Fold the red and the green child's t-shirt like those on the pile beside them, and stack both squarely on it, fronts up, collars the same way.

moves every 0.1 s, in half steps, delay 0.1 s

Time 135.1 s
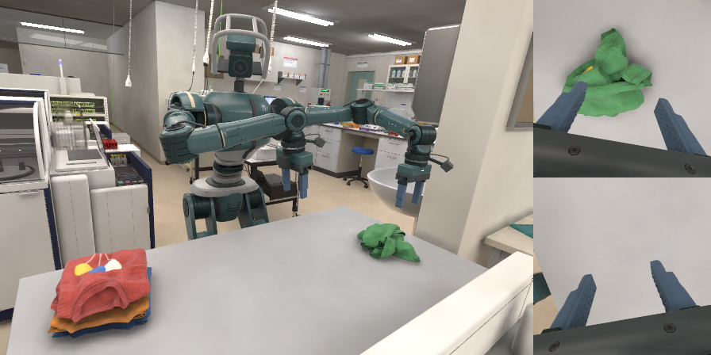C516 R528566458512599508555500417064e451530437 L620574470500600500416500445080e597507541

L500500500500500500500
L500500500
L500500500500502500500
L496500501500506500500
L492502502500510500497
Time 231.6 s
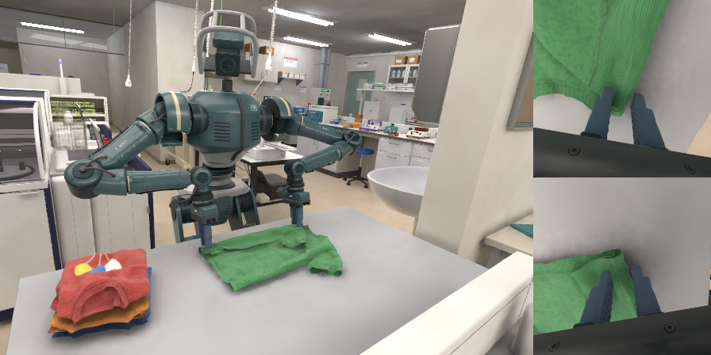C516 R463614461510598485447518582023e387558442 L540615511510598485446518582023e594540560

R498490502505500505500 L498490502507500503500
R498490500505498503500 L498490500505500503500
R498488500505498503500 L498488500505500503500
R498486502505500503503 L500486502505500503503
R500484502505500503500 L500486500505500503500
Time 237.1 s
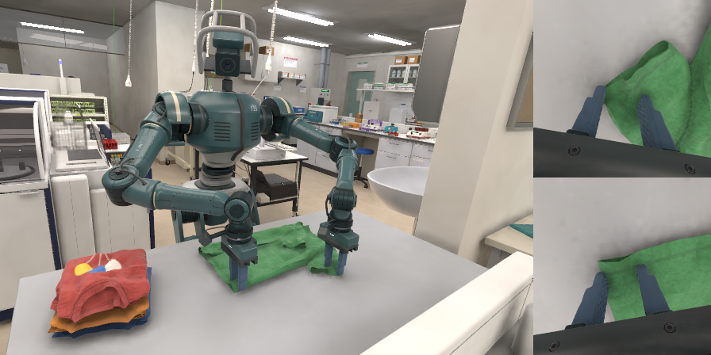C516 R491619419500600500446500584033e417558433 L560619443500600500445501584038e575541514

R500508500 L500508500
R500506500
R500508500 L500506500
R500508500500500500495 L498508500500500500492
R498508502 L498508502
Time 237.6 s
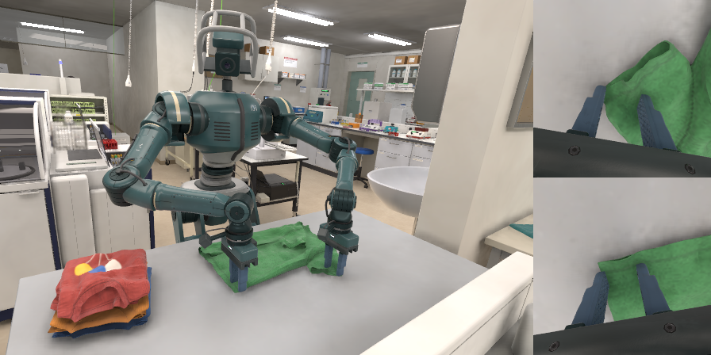C516 R491619419500600500446500584032e417558433 L560619443501600499445501584035e575542514

R497508505500500500490 L499506504502500500490
R497508505 L499508504
R497508503500500500497 L497508505500500500496
R495508505 L497506507
R495508505500500500494 L497508507500500502493
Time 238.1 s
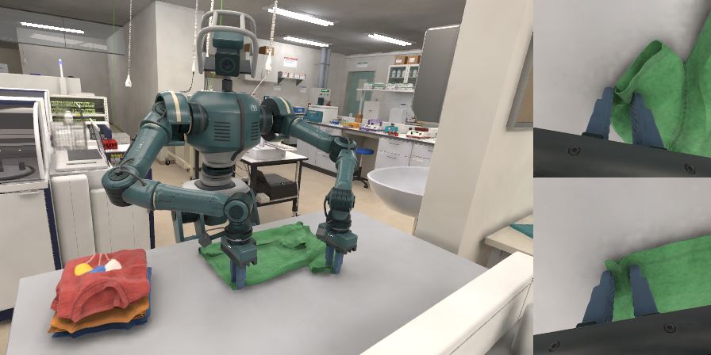C516 R490619420500600500445500584015e416559433 L559619444501600499445501584017e576542514

R495508505
R495508503500500500496 L497508505502500500496
R495508505
R495508505500500502497 L497508505500500500496
R495508505 L497506507
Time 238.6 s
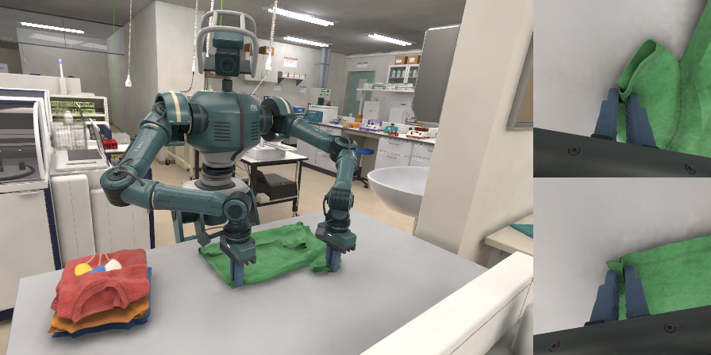C516 R490619421500600500445500584004e416559433 L559619445501600499445501584004e576542515

R495508505 L497508507
R495508505 L497508505
L497508505
R497508503
hold
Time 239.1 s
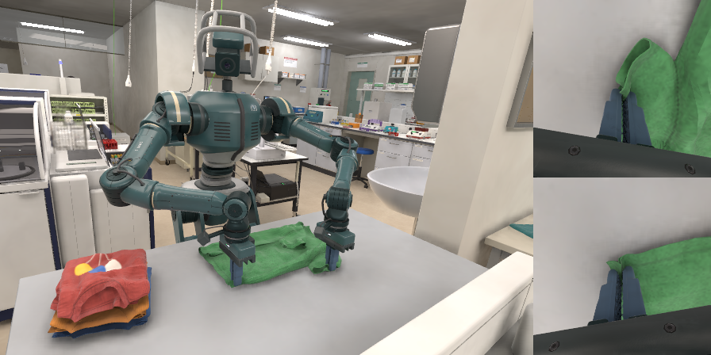C516 R489619422500600500445500584004e415559433 L558619446501600499445501584004e577542515

hold
L498506502
hold
hold
hold
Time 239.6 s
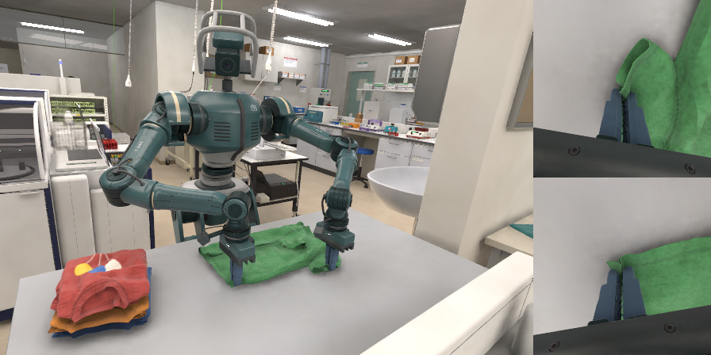C516 R489619422500600500445500584004e415559433 L558619446501600499445501584004e577541515

R496506501500500500500 L498500502
R497502503498500498500 L497492505500500500500
R497496503495500497500 L495480507498500498500
R498492502493500495500 L496468509497500497500
R498486502492500494500 L493462514495500497500
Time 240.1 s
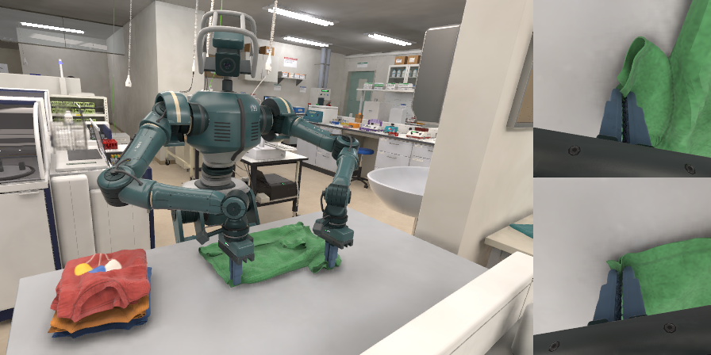C516 R489618422502600496445504584004e413559433 L557615448502600498445503584004e579539517

R498482502490500494500 L489460517495500497500
R498482502490500494500 L488462519495500497500
R497486503490500494500 L486466520495500497500
R495486505490500492500 L485470524493500497500
R495486507490500492500 L481472527493500495500
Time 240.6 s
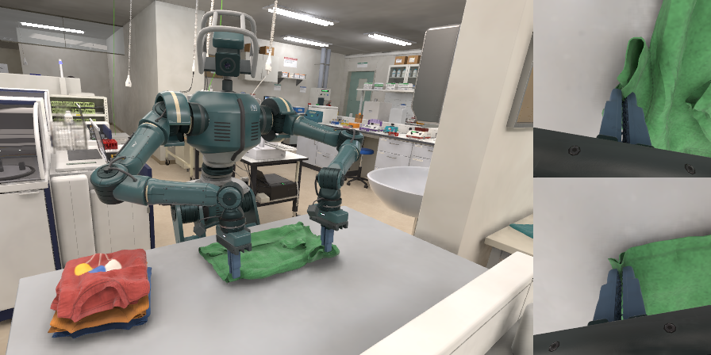C516 R488614423509599487446515583004e408557434 L554606453505600492446509583004e584534523

R494486510490500494500 L480472531493500495500
R494488510488500494500 L477474534493500495500
R492490510488500492500 L477478536493500495500
R492492512490500492500 L477484536493500495500
R492494512490500492500 L477490536492500494500
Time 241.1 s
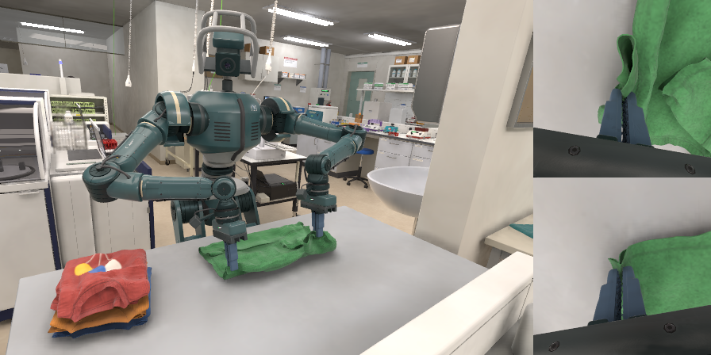C516 R486611426515596477447527580004e403557435 L548599462509598485446518582004e588531529

R492498512490500494500 L477496536492500494500
R492502512490500494500 L475502536492500494500
R492504510490500492500 L473508537490500494500
R492506510490500492500 L474512539490500494500
R492506512488502492500 L476514538490500494500
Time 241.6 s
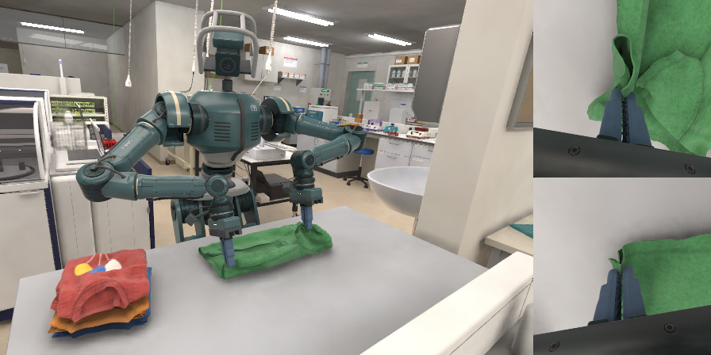C516 R484611428521592468449538577004e398558437 L542600472515596477448528580004e589533532

R492506512488502494500 L477516536492500494500
R494508512490500494500 L477518534493500495500
R494508510492500494500 L478520532493500495500
R494508510493500495500 L480524531493500495500e496516499
R496510509495500495500 L481528527495500495500
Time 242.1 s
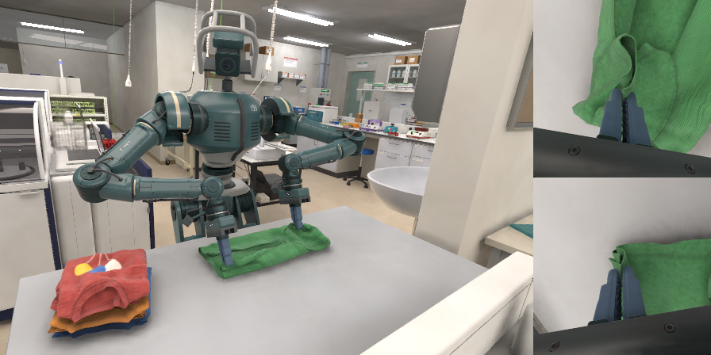C516 R483613431526588460452548574004e395560439 L536605481520593470449536578004e589537533

R495514507495500497500 L483532524495500497500
R495514505495500497500 L486532522495500497500
R497512505495500497500 L488530519495500497500
R497510503 L491524514
R498508502498500498500 L494518510
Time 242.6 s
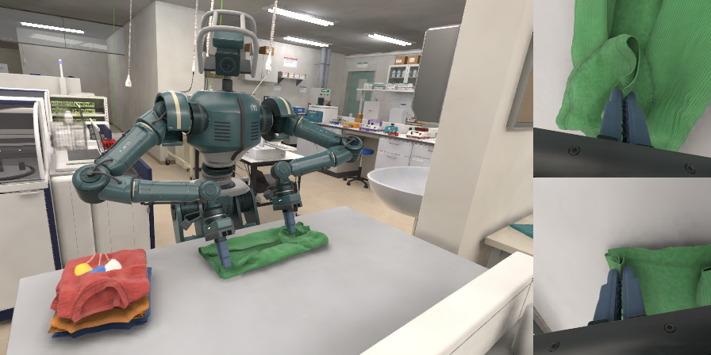C516 R482616433528585456453552571004e393561441 L532613487522591466450541576004e587544533

hold
hold
hold
hold
hold
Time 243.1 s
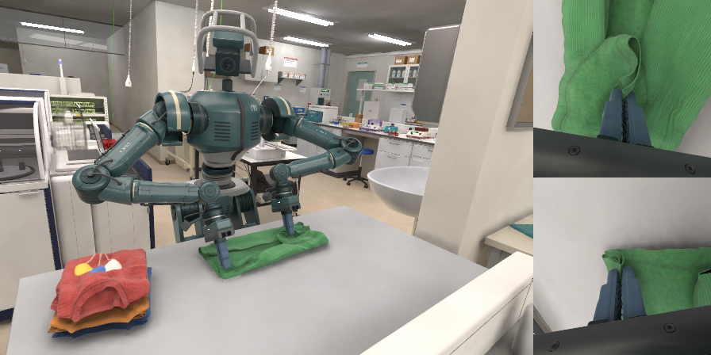C516 R482616433529585456454553571004e393562442 L532613487522591466450541577004e587544533

L500502500498500498500
hold
hold
hold
hold
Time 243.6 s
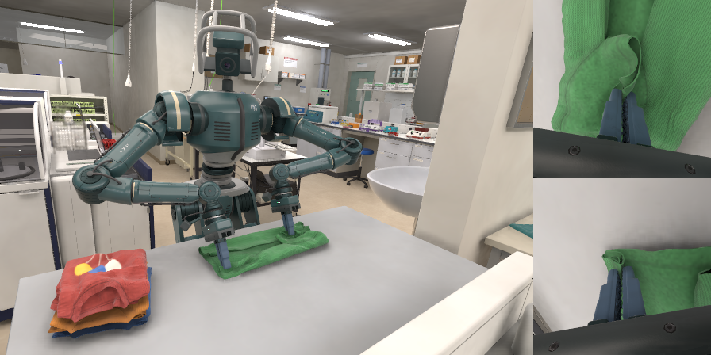C516 R482616433529585456454553571004e393562442 L532614487523591465450542576004e587545533

R500500500505500503511e506492490 L500498500503500503511
R500498500510500508516 L500496500507500505516
R500498498512500510500 L500496500507500505500
R500496500512500508500 L500498500505500503500
R500498502509500504500 L500498500505500503500
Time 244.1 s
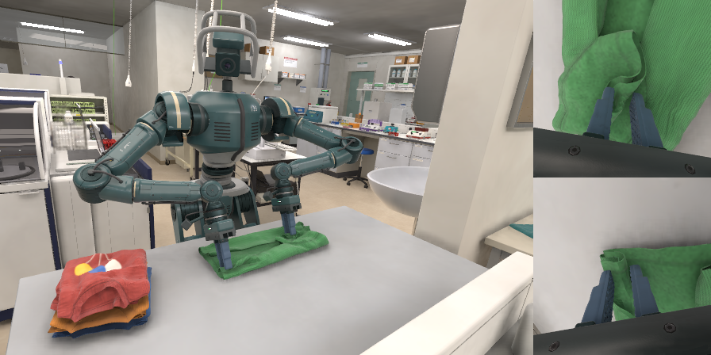C516 R482616433524590463451544575020e395560439 L532613487520593469449537578020e587544534

R500500502505500503500
R500500500505500505500 L500500500502500502500
R500498500510500506500 L498500502505500503500
R500498500512498508500 L498498502507500505500
R498500502512498510500 L497498505510500506500
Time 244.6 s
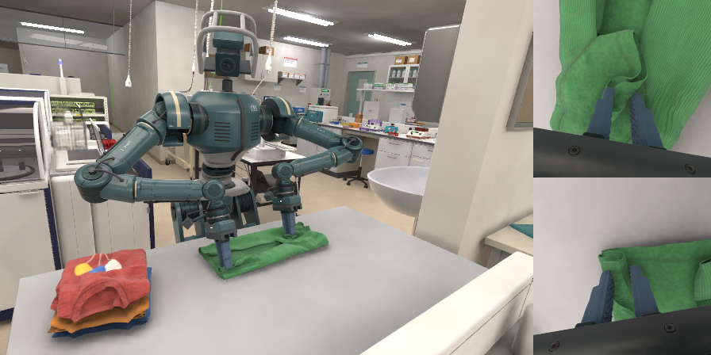C516 R482616433520593470449536578020e397559438 L532613487518595473448532579020e588543534

R495502507512500510500 L495500507510500506500
R492500510512500510500 L494500510510500506503
R492498512514500507500 L490500512510500506503
R492498512514500507500 L490500512510500506500
R490500512512500508500 L491500514510502506500
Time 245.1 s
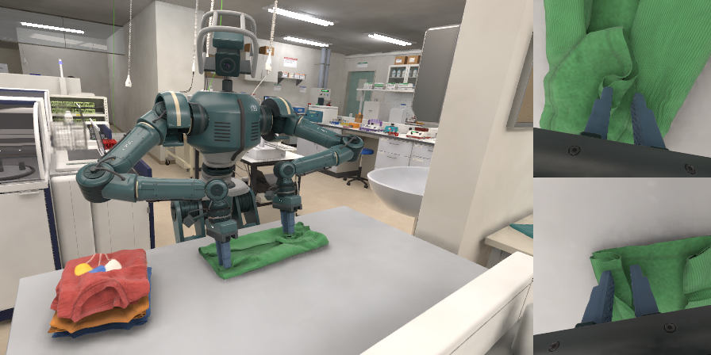C516 R480616436512598482447522582020e399558437 L530613490512598482447522582023e588542534

R491500514512500508500 L491500514510500506500
R489500517510500508500 L487500517508500506500
R488500519510500508500 L486500520508500506500
R486500520510500508500 L488500521508500506500
R486500520510500508503 L490500519507500505500
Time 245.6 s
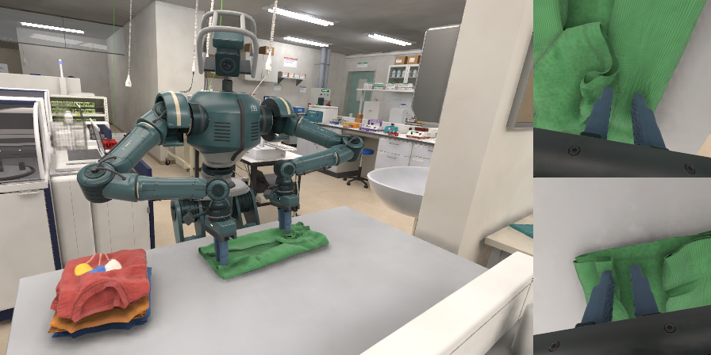C516 R477615441505600493446509583020e399558437 L526613495506599490446512583023e588542535

R489500515510500506500 L491500514507500505500e499494496
R492498510507500505500 L494498510507500503500
R495496505505500503500 L497496505505500503500
R499494504 L499494504
R499490504502500502500 L501490504502500502500
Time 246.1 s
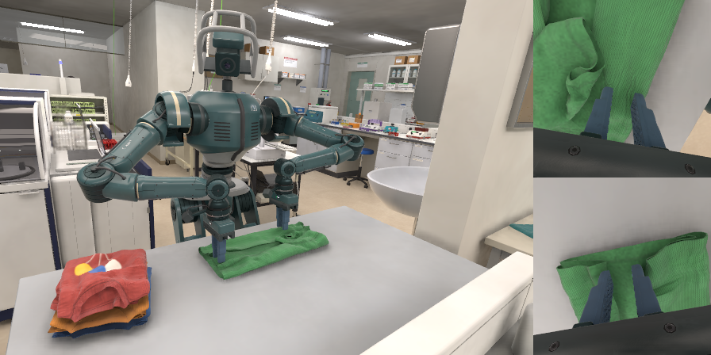C516 R475615443502600498445503584023e400558436 L525611497503600494446507584023e589541534

R499484504 L500488502
R498480502502500502500 L500486502
R498478502502500502503 L503482503502500500503
R498476502 L503480503
R498476502 L503478503502500502500
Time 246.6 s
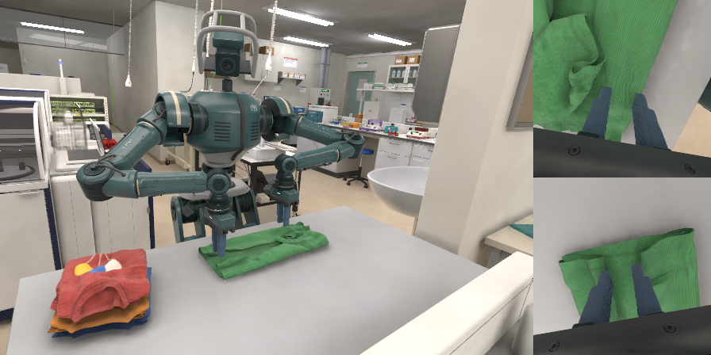C516 R475609444501600499445501584026e400557435 L526607498503600496446505584026e589539535

R500472500500500502500 L503476503
R502472500502500502500 L503478503
R502482502 L502486502
hold
hold
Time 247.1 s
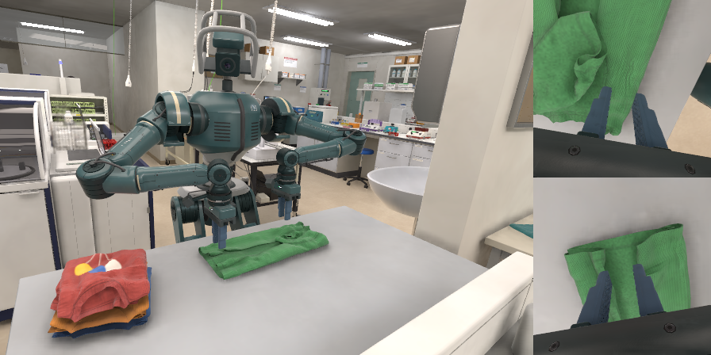C516 R475604444500600501445500584026e401555434 L526603499503600496446505584026e590536536

hold
L503500495500500502500
L508500488
L514500478502500502500
L517500474502500502497
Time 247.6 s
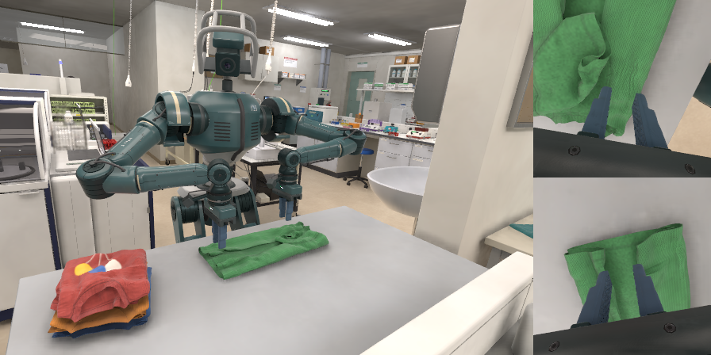C516 R475604444500600500445500584026e401555434 L528603496502600497446503584026e590536536

L519500467502500502500
L523502464502500502500
L523502464502500502500
L525502464502500502500
L525504464
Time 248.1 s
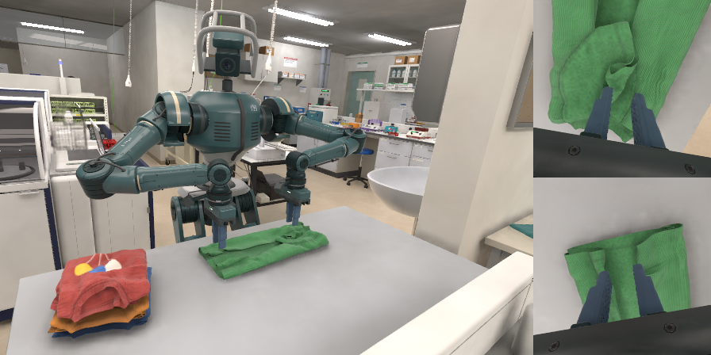C516 R475604444500600500445500584026e401555434 L534604487500600500446500584023e590535535

L526508461500500502497
L526514461
L524520462
L518524471
L511528483
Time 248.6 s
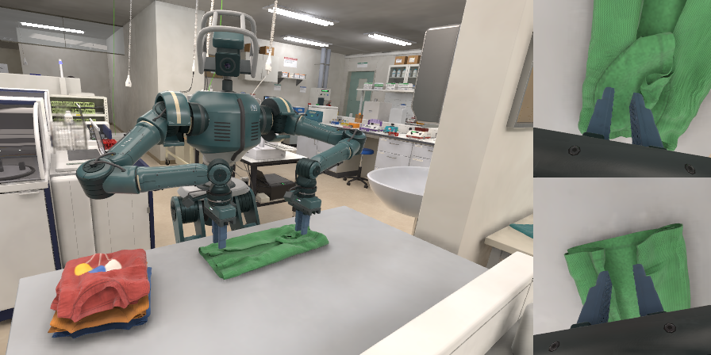C516 R475604444500600501445500584026e401555434 L540609477499600500446499584020e589536532

L505530493
L502530498
L500526500e497506497
L500520500
L500510500
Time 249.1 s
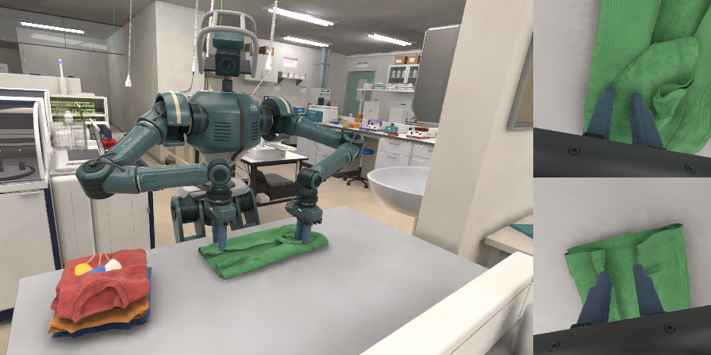C516 R475604444500600501445500584026e401555434 L541615476499600500446499584020e588539531

hold
hold
L495502507
L491502514500498498500
L487502517
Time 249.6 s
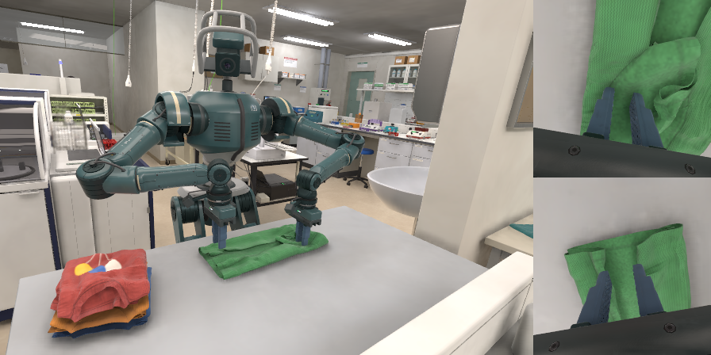C516 R475604444500600501445500584026e401555434 L539616478500600500445500584020e588539532

L489500515
L489500517
L489502517
L487502517
L487500515
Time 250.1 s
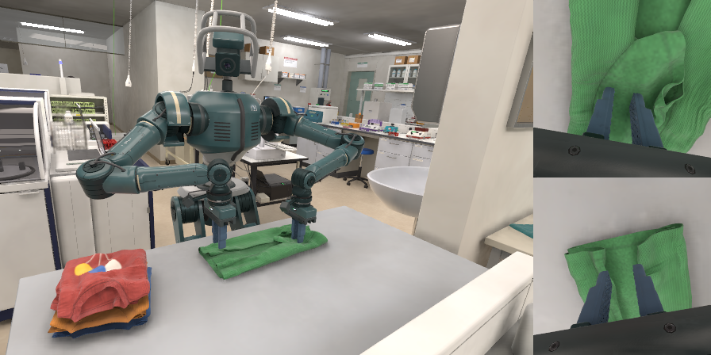C516 R475604444500600501445500584026e401555434 L537616482500600500445500583020e588540533

L487500515
L487500515
L487500515
L489500513
L492500508
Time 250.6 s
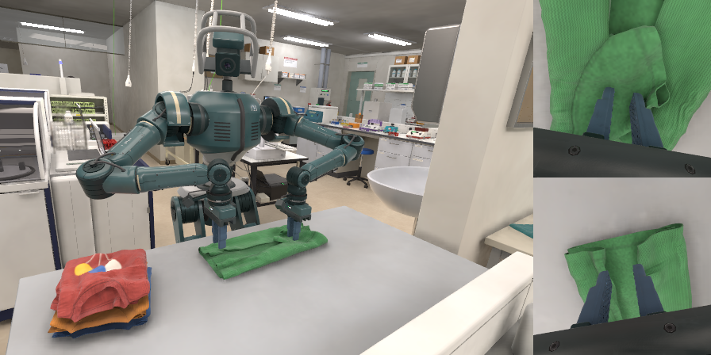C516 R475604444500600501445500584026e401555434 L533616486500600500445500583020e588541533

hold
hold
hold
hold
L495500507
